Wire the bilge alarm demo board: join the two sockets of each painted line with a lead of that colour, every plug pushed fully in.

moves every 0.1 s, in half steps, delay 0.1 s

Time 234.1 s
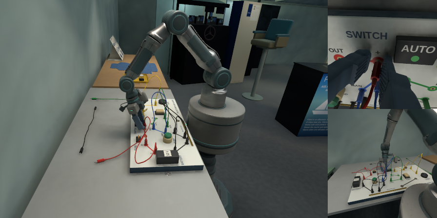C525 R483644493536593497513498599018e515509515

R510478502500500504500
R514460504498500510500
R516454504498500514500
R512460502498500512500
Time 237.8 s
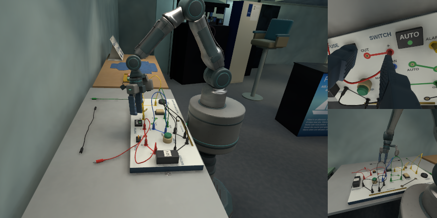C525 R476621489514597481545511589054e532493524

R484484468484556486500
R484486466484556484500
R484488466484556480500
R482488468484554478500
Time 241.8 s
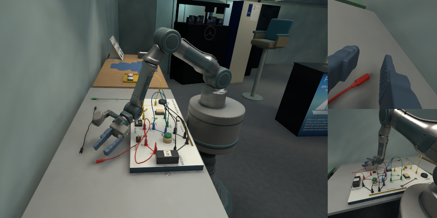C525 R437639429449536422414484549038e506529499

R502524500
R502506502
hold
hold
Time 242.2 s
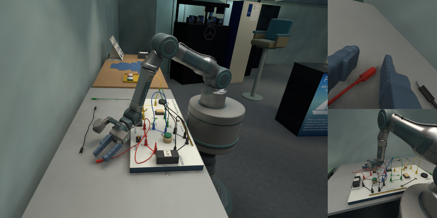C525 R436646429448538423415489552038e504534497

R500504500500504500494
R500510498500506500500
R502512498
R500510500
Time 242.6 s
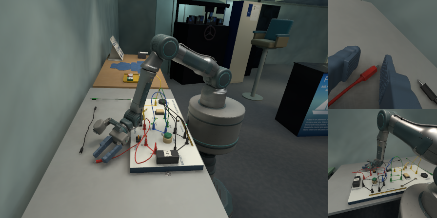C525 R436648428446538425416489554032e504535496

R500506502
R502502502
R504502502
R504504502
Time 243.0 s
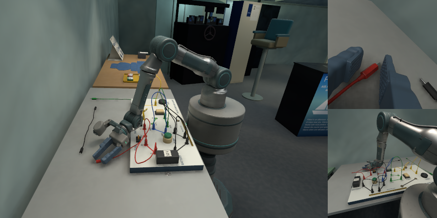C525 R436649428446538425417489554032e503537496

R502502502
R502500500498500500485
R504502498
R508504496500500502481
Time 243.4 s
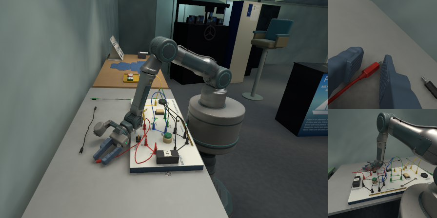C525 R436650428447538424416490554030e503538496

R506504498
R508504498
hold
R506502498502500498495
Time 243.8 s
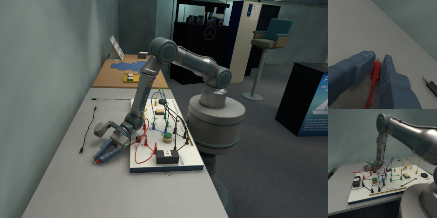C525 R436651428446537425417489554013e503538495

hold
R506502500500500500500
hold
hold
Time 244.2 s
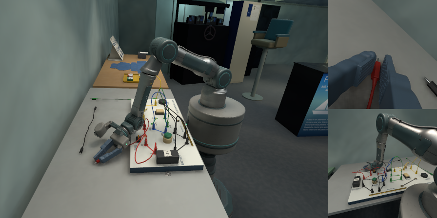C525 R437651428446537425417488555012e503538494

R508474502498496498500
R512444506498490498500
R516412510498476494500
R524402512500462490500
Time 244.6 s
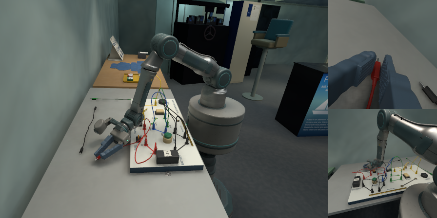C525 R438644428450537422414490550012e504534497

R530406516508456490500
R536414520516456492500
R542418526526458496500
R544420533534460500500
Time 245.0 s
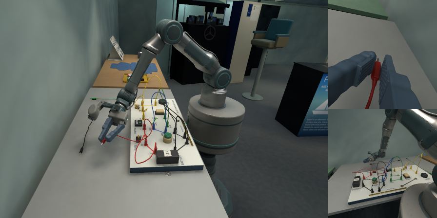C525 R444625431478546414403494522012e509519508

R548418537540464504500
R549418543544468511500
R551418547548472517500
R553424549550474521500
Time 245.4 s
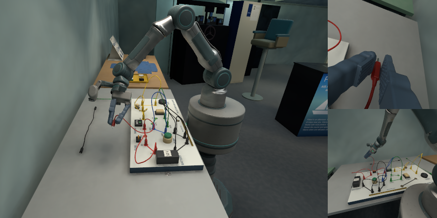C525 R454608439495569428401487494012e521503515

R553432549552478525500
R551442551550482529500
R549450551550484531500
R549458553548484533500
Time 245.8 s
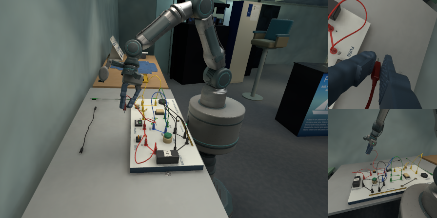C525 R465595450489589455407475472012e541489518

R551470553546482535500
R553486553544480535500
R551522551544478531500
R549558549544478525500
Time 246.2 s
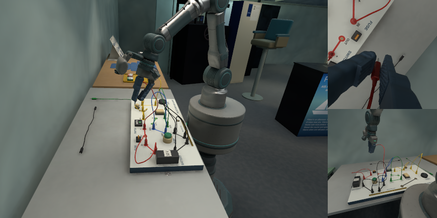C525 R475591461471594482420466450012e558482522

R542588538542478514500
R534604532538478506500
R526612524532480500500
R522612520528482498500
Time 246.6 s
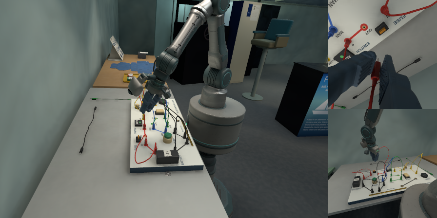C525 R483611468463593505433477429012e557484516

R520606516524486496500
R516600514520490494500
R510580508512494492500
R504558504508498492500
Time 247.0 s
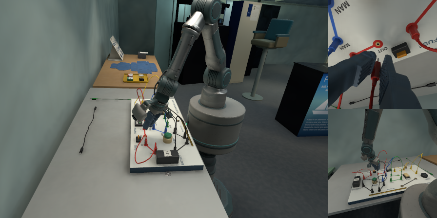C525 R487634471466592517440493421012e546493501

R502530504
R502512502
R504500502500500500500
hold
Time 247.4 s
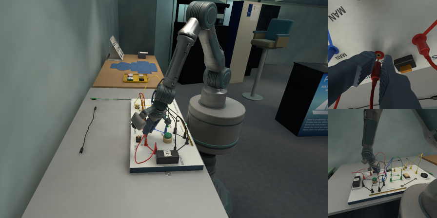C525 R487640472469593519440496420012e541499496

hold
hold
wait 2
R500502500
R500506500
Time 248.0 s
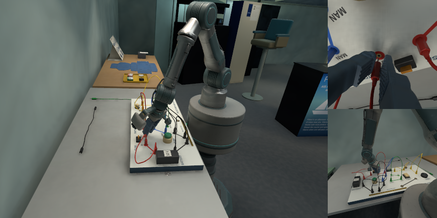C525 R487640472469593520440497420012e541499495

R500506502
R502504502
R504504502
R504504502
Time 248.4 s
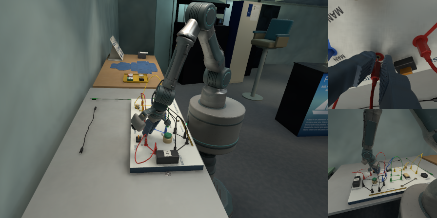C525 R487642472469593520440497420012e540500495

R502500502
hold
hold
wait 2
R500496500
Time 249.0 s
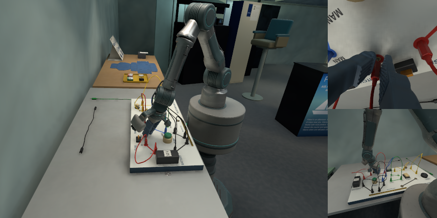C525 R487643472469593519440497420012e540500494

hold
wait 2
R502500502
R504502502
R504506502
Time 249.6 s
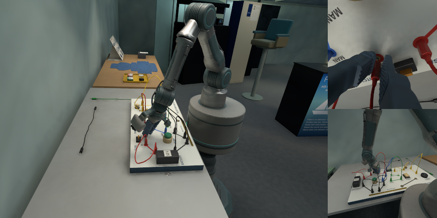C525 R487643471469593520440497420012e540500494

R502508502
hold
R502502502500500500510
R502498502500500500506
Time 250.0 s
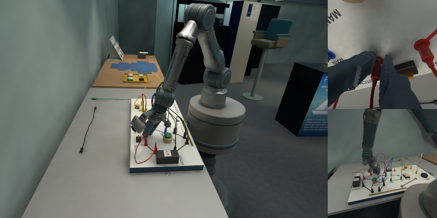C525 R487644472469593520440497420012e539501493

hold
hold
R502494502498500500500
R496478504496500494500
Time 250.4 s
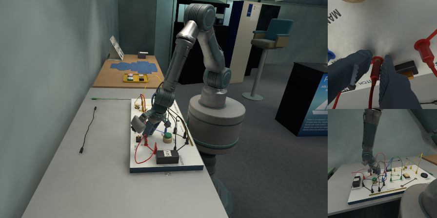C525 R487644472469593520440497420018e539501493

R492462508496500490500
R490454510496500488500
R496462510496500488500
R500478508496500490500
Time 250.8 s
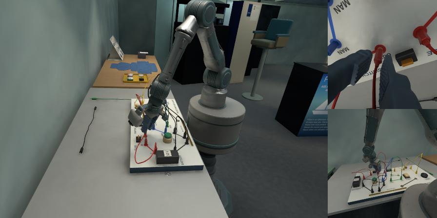C525 R485637473476595517440499420018e540497499

R506494508498500494500
hold
hold
R502498502
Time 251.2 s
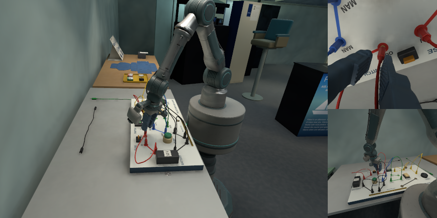C525 R485636474479597516440500420018e540496502

R502498502500500500482
hold
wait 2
R502498502
hold
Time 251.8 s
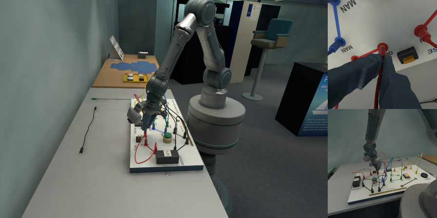C525 R485636474479597516440500420002e540496502

R504502504
R504508502
R504514502
R502516502
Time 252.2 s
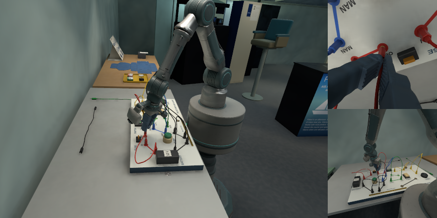C525 R485637474479597515440500420002e540496501

R502518504
R504520504
R504518504
R504518504
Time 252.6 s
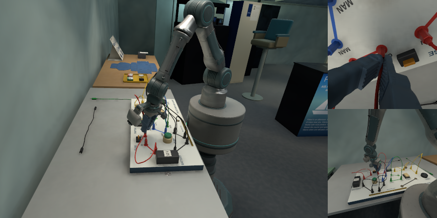C525 R485638474479597515440499420002e539497500

R504520504
R504520504502500498500
hold
hold
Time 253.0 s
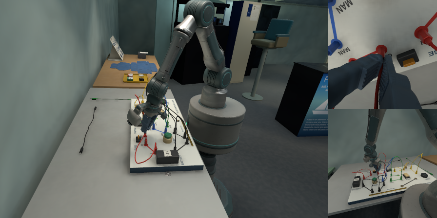C525 R485638474479597515440500420002e539497500

R506512504
R506504504502500498518
hold
hold
hold
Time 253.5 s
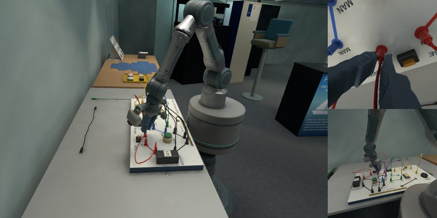C525 R485638474480597516440500420020e539497500

R504500502
R506478494498500498500
R510450482494500496500
R514422472488500488500
